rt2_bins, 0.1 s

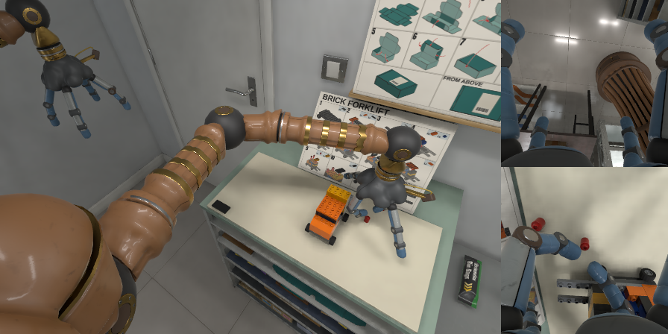R 265 -872 56, 0 0 -100, 6 100 0, 21, tips 0 -20 163, 146 0 158, 0 20 163, -146 0 158. L 745 -119 335, 0 0 -100, 0 -100 0, 195, tips 0 110 179, 110 0 179, 0 -110 179, -110 0 179. Base. Camera -73 -448 748, 69 -14 -71, -29 -95 -9

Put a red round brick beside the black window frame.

0 128 128 124 128 128 128 228 128 128 128 128 128 128 128 128 128 128 128 128 128 128 128 128 128 128 0 128 128 128 128 128 128 128 128 128 128 128 128 128 128 128
